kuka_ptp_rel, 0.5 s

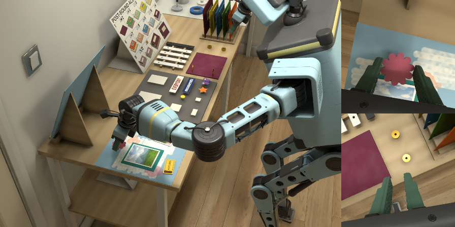R joints 85 81 -50 138 72 -89 -117, 413 -360 146, 36 -6 -93, -16 -99 1, 20. L joints 102 60 -77 82 74 -69 -154, 619 448 57, 34 1 -94, 5 -100 1, 50. Torso joints 389. Base. Camera 25 1365 1144, 29 -69 -66, -93 -38 -1

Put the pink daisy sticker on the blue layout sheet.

R: PTP_REL {A1 0.02, A2 0.00, A3 0.02, A4 0.06, A5 0.01, A6 -0.04, A7 0.04}
L: PTP_REL {A1 -3.35, A2 -2.63, A3 0.32, A4 -10.42, A5 1.70, A6 5.04, A7 -7.87}
L: GRIP(43.2)
